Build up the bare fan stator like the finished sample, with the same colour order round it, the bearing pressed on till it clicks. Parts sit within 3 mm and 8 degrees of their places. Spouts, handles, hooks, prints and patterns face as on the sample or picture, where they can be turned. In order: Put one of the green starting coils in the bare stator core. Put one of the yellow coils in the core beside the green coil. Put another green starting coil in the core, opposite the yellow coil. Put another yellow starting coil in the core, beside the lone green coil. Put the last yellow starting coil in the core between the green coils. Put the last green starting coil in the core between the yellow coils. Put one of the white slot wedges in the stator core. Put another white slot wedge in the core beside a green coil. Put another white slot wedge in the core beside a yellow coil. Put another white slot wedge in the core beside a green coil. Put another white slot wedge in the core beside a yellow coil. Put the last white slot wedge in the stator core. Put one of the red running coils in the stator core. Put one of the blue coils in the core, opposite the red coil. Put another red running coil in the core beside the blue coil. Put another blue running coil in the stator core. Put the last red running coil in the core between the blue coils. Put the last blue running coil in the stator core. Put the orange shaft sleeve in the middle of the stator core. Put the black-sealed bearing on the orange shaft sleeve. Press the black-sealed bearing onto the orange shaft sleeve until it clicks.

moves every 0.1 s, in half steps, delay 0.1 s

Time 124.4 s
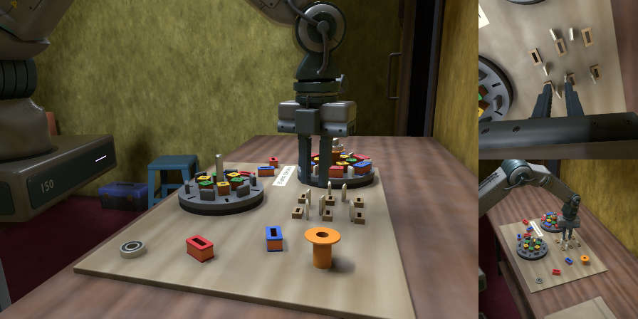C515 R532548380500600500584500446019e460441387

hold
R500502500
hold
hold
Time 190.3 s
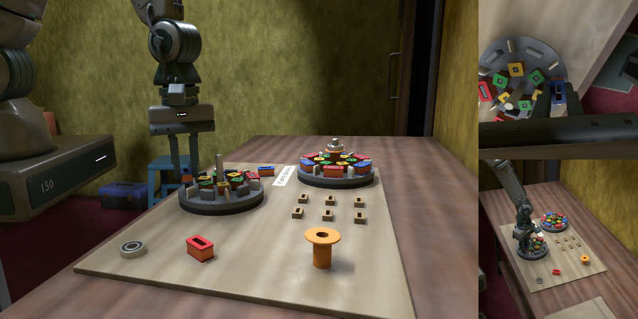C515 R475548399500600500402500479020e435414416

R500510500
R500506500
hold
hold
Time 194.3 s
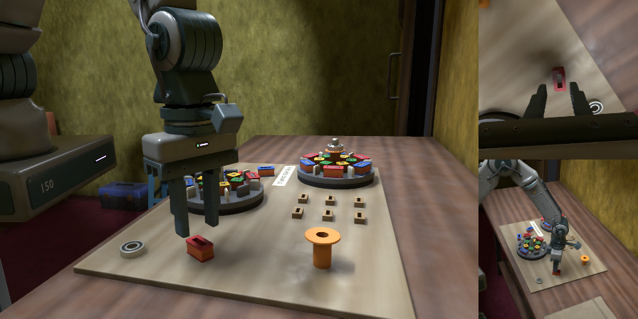C515 R485552351500600500424500435035e444425387

hold
R500500500
hold
R500504500
R500510500
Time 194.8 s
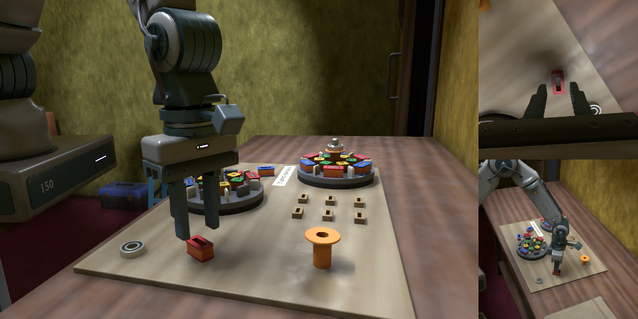C515 R486552351500600500424500435035e444425387

R501520499
R500526500
R500526500
R500520500
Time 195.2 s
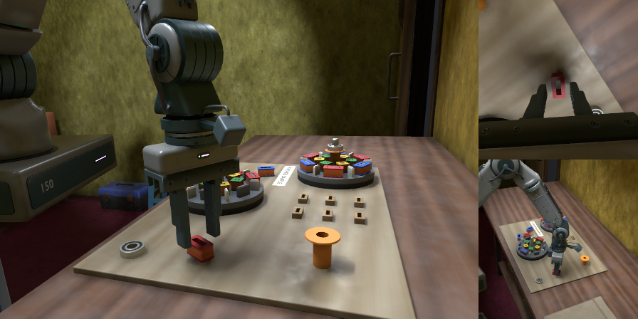C515 R486556351500600500424500435035e446427385

R500514500
hold
hold
R499500499500500500465
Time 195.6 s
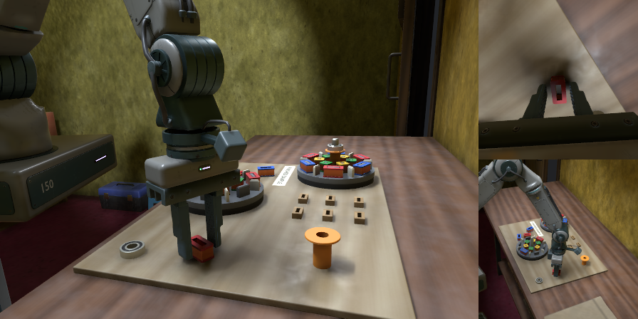C515 R486558351500600500424500435035e447428384

hold
hold
R500500500
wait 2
R500490500
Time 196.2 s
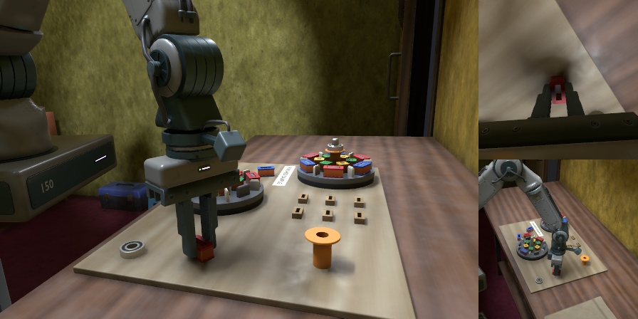C515 R486558350500600500424500435020e447428384

R500478503500498500500
R501456516500492500500
R500442533500484500500
R500440557500474500500
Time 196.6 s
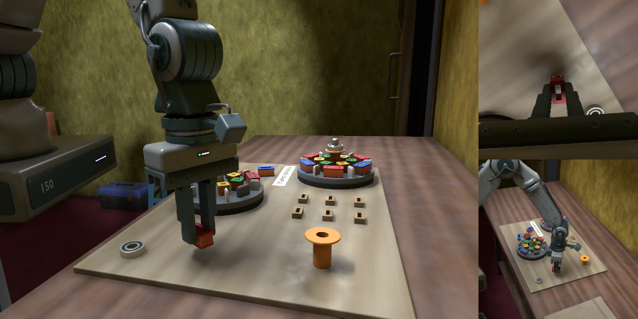C515 R486551353500600499427500431020e443423388

R499454576501466501500
R498474593501462501500
R498490602500460500500
R499500600500460500500
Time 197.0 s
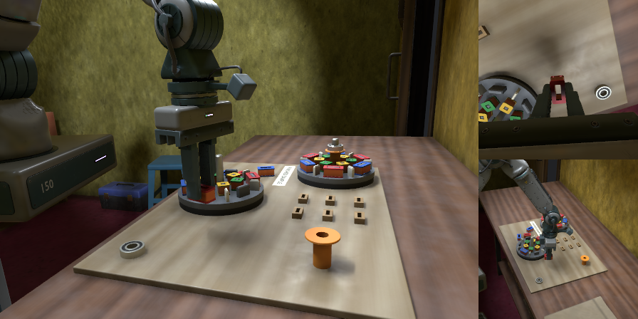C515 R485544371500600500447500415020e437417397

R500506589500462500500
R498510566501470501500
R499510544503478500500
R499508523501488499500
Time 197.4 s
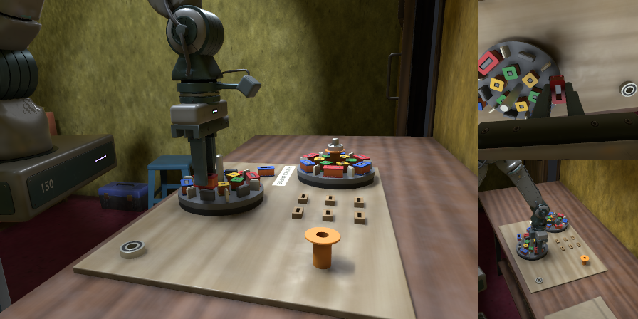C515 R485546386500600500467500405020e437416402

R500506508
R500502503500498500500
hold
hold
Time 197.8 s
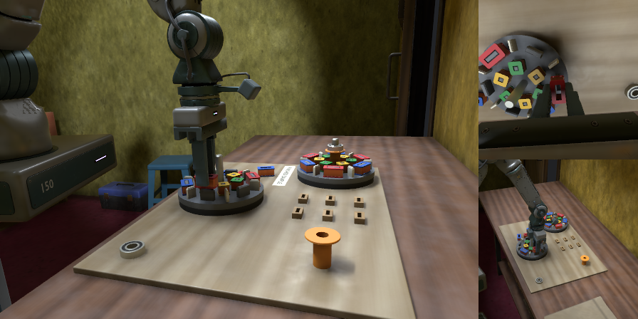C515 R485547387500600500470500405020e437416402

R501502499
R501506499
R500510500
R500512500
R500512500
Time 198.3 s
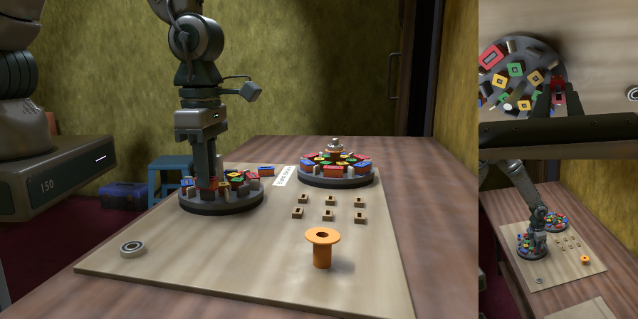C515 R486548387500600500470500405020e439417402

R500510500
R500506500
hold
hold
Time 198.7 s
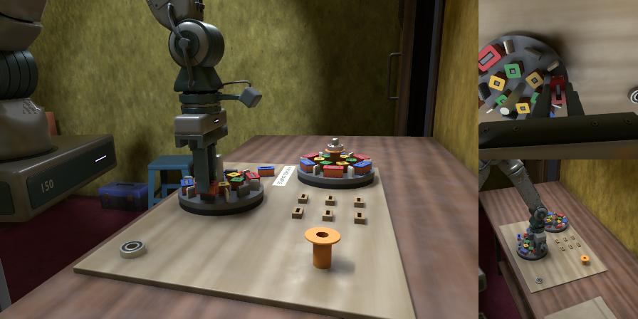C515 R486550387500600500470500405020e440418401

R500504500
R500508500
R500514500
R500518500
R500516500
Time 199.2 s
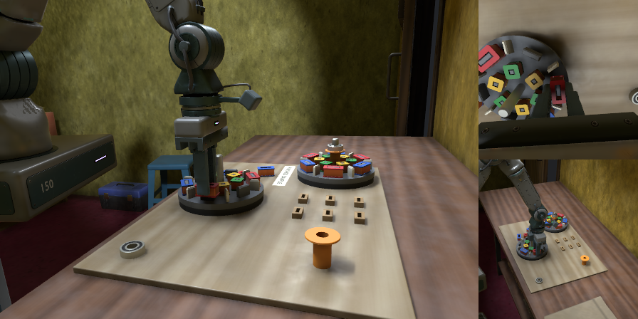C515 R486551387500600500470500405020e441419401

R500512500
hold
R500506500
hold
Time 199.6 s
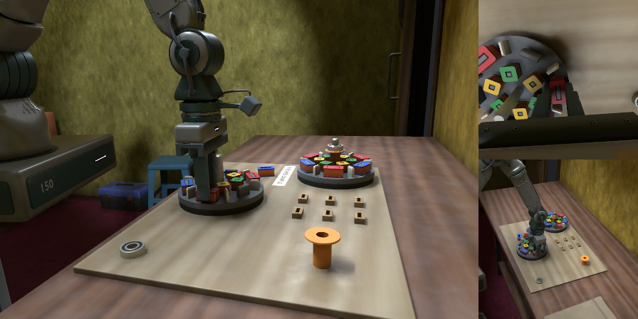C515 R486553387500600500470500405020e442419401

hold
R500500500
hold
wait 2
R500500500500500500510
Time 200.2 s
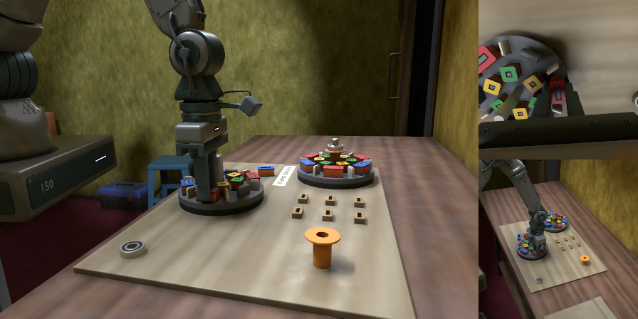C515 R486553387500600500470500405020e442419401

R500500500500500500504
hold
hold
R500498500
R500492500
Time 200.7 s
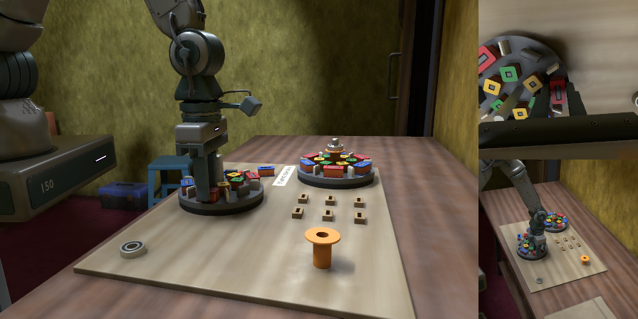C515 R486553387500600500470500405024e442419401

R500478500
R501454501
R504434507
R510424518500496500500
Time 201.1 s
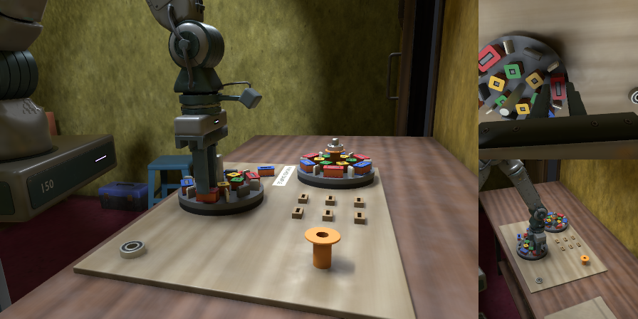C515 R486546387500600500470500405024e436415403

R518426529500492500511
R527438545500490500500
R532458557500490500500
R536478564501488501500
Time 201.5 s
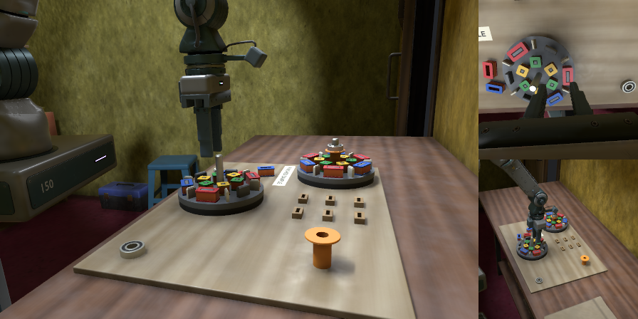C515 R490533394500600500475500403035e430411408

R539492564501488501500
R539500567500488500500
R540508569500490500500
R539516567500490500500
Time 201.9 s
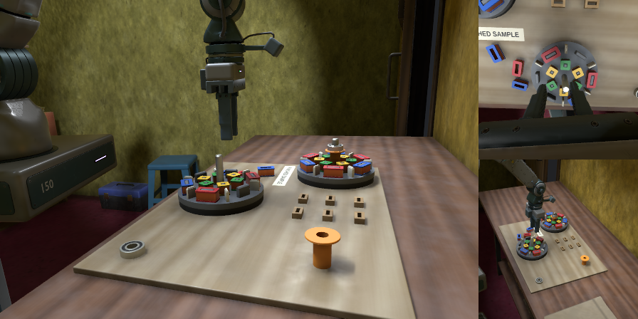C515 R498531408500600500483500401035e434413412

R539530567500488500500
R539542567500488500500
R538552568500488500500
R538558566501490499500
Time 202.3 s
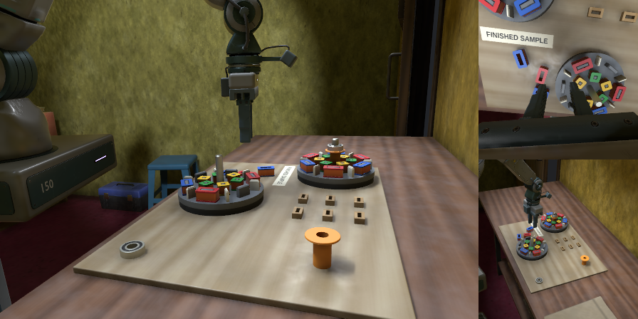C515 R506537422499600500491500400035e444420418

R535558563501490499500
R533552554500490500500
R526540544500490500500
R515526529500492497500
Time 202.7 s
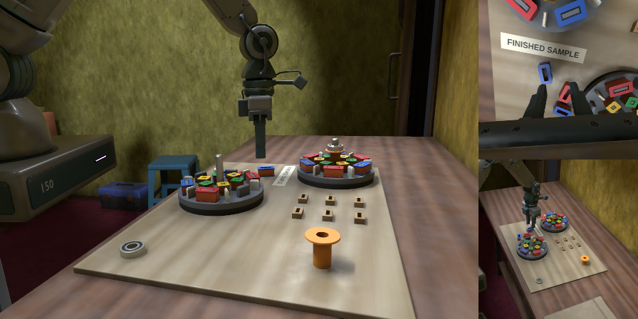C515 R513549434499600500498500400035e453429423

R509514516
R504506507500498500500
hold
hold
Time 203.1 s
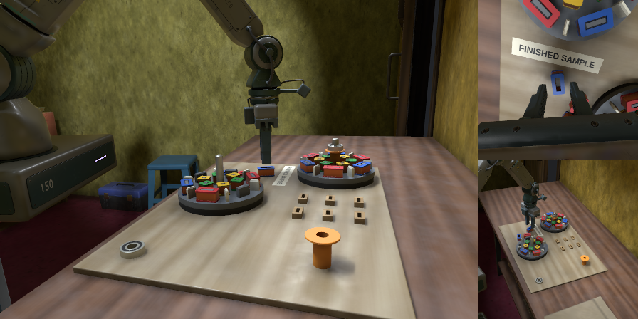C515 R515552437500600500501500400035e455430425

hold
hold
R500508500
R500516500
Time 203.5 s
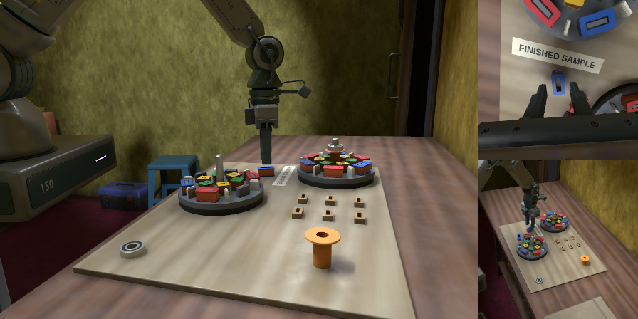C515 R515552437500600500501500400035e455431425

R499524499
R499526499
R499524499
R500518500
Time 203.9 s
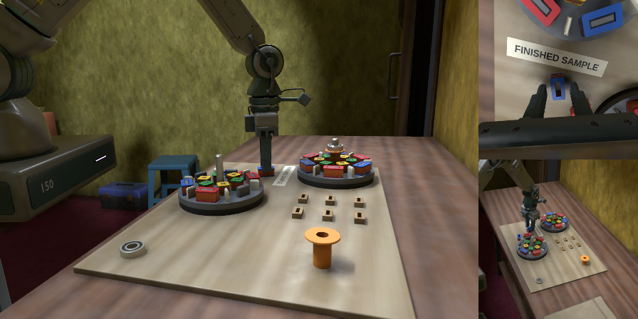C515 R515557437499600500501500400035e458433425

hold
hold
R500500500500500500465
hold
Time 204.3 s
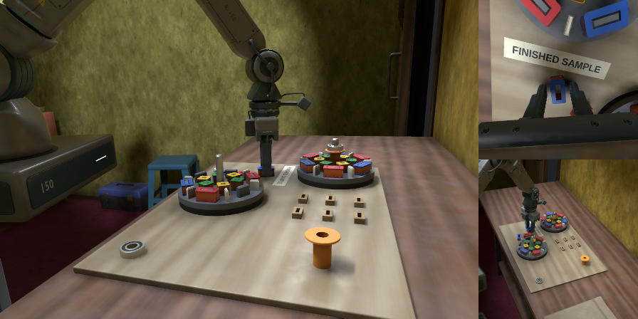C515 R515558437500600500501500400035e458434425

hold
hold
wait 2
R500490500
R499476499500502500500
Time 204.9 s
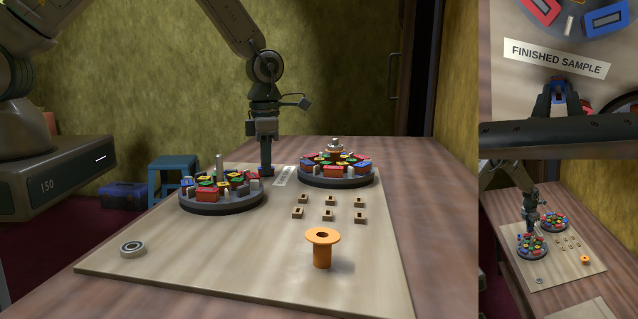C515 R515558437499600500501500400020e458434425

R492454491500506500500
R483438481500510500500
R468434467500516500500
R456442454500520500500
